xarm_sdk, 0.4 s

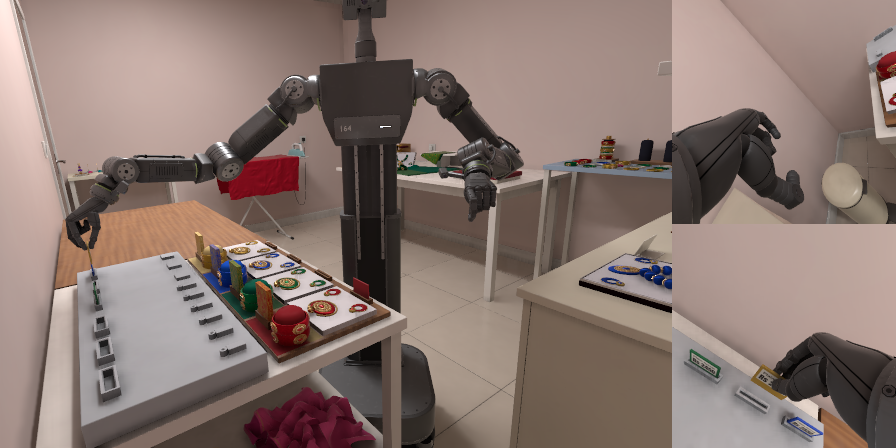R 475 -677 116, 16 7 -98, 64 -77 5, 0, tips 12 32 104, 20 44 106, 5 44 106, -8 35 47, -18 34 43. L 454 230 153, 37 -6 -93, -91 16 -37, 32, tips 13 -9 91, 13 -70 92, 6 -37 62, -8 -34 55, -18 -33 49. Base. Camera 1271 21 378, -96 -11 -27, -10 99 -5
right.set_servo_cartesian([475.3, -677.2, 116.2, 177.2, -9.7, 40.2])
right.set_gripper_position(0)
right.move_thumb(12.5, 32.4, 104.1)
right.move_index(19.9, 43.7, 105.5)
right.move_middle(5.1, 43.7, 105.5)
right.move_ring(-8.1, 34.6, 47.4)
right.move_little(-18.2, 34.1, 43.5)
left.set_servo_cartesian([453.9, 230.3, 152.9, -158.2, 0.2, -99.9])
left.set_gripper_position(333)
left.move_thumb(13.1, -9.0, 90.9)
left.move_index(13.1, -69.8, 91.7)
left.move_middle(5.6, -36.6, 62.5)
left.move_ring(-8.1, -33.6, 55.4)
left.move_little(-18.2, -32.9, 49.5)
base.move(0.0, 0.0, 0.0)

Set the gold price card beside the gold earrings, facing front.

right.set_servo_cartesian([476.8, -679.1, 114.1, 177.2, -9.8, 40.2])
right.move_thumb(13.7, 43.4, 100.1)
right.move_index(18.5, 37.1, 103.3)
right.move_middle(4.4, 37.7, 102.4)
right.move_ring(-8.2, 35.1, 46.8)
right.move_little(-18.2, 35.1, 42.5)
left.set_servo_cartesian([455.1, 228.5, 152.7, -158.3, 0.3, -99.9])
left.set_gripper_position(331)
left.move_thumb(13.0, -9.1, 91.4)
left.move_index(13.1, -69.9, 91.7)
left.move_middle(5.6, -36.6, 62.6)
left.move_ring(-8.2, -34.1, 55.0)
left.move_little(-18.1, -32.9, 49.5)
base.move(-12.2, 14.5, 0.0)
